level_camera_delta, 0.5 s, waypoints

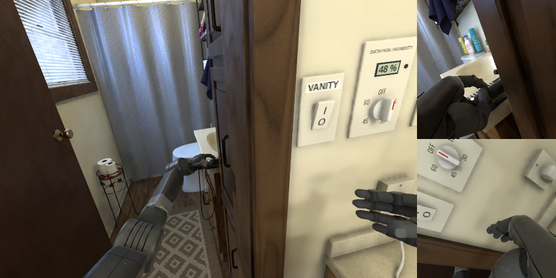R 204 198 194, -92 4 40, 39 38 84, 96, tips 15 -12 123, 21 106 124, 4 106 125, -13 107 122, -28 104 102. L -39 456 770, 43 83 36, -16 46 -87, 0, tips 33 -78 94, 29 -111 121, 6 -40 64, -10 -38 59, -22 -38 54. Camera 1290, -4 36 93, 99 10 0

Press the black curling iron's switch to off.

R500500500500500500500 L501504497500500500500t500500500i499503501m500500500r500500500l500500500
